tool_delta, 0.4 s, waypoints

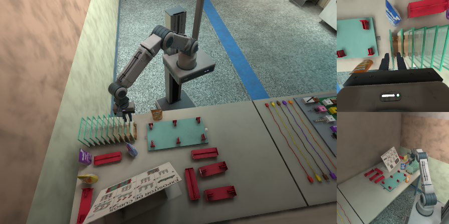R -247 788 438, 2 98 -17, -99 -1 -14, 20. Base. Camera 1825, -1 85 53, 100 1 0

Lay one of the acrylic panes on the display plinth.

R494497545 B500500500
